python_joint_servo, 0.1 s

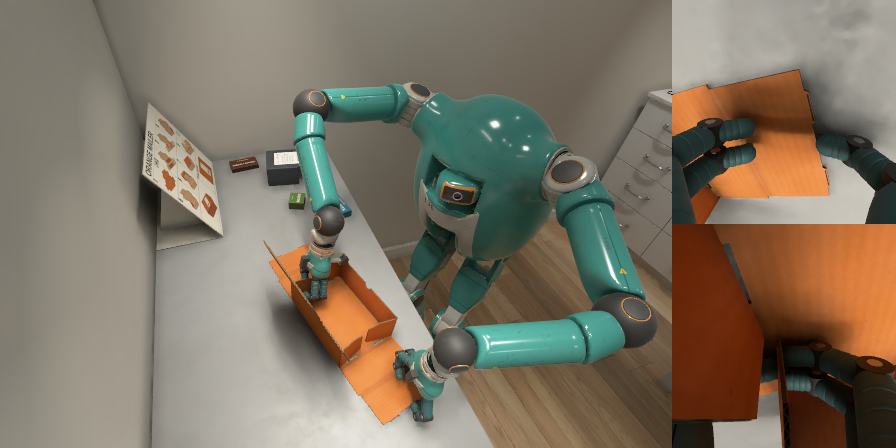R joints 113 42 -112 94 82 -51 7, 552 -87 2, 30 1 -95, 27 96 9, 0, tips 0 -12 127, 12 4 126, -12 3 129. L joints 72 63 -59 87 89 -75 -80, 542 253 6, 6 -22 -97, 44 88 -17, 48, tips 0 34 130, 12 -31 131, -12 -30 130. Torso joints 454. Base. Camera 906 428 831, -48 -56 -68, -77 64 2
right.servo_j([1.967, 0.737, -1.951, 1.637, 1.432, -0.883, 0.121])
right.gripper.move(0.000)
right.move_thumb(0.000, -0.012, 0.127)
right.move_index(0.012, 0.004, 0.126)
right.move_middle(-0.012, 0.003, 0.129)
left.servo_j([1.264, 1.108, -1.021, 1.513, 1.557, -1.304, -1.388])
left.gripper.move(0.048)
left.move_thumb(0.000, 0.034, 0.130)
left.move_index(0.012, -0.031, 0.131)
left.move_middle(-0.012, -0.030, 0.130)
torso.move(0.454)
base.move(0.000, 0.000, 0.000)

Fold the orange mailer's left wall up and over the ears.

right.servo_j([1.942, 0.721, -1.965, 1.615, 1.417, -0.866, 0.108])
right.move_thumb(0.000, -0.001, 0.122)
right.move_index(0.012, -0.004, 0.125)
right.move_middle(-0.012, -0.004, 0.126)
left.servo_j([1.272, 1.093, -1.020, 1.504, 1.563, -1.305, -1.393])
left.gripper.move(0.034)
left.move_thumb(0.000, 0.032, 0.131)
left.move_middle(-0.012, -0.031, 0.131)
torso.move(0.453)
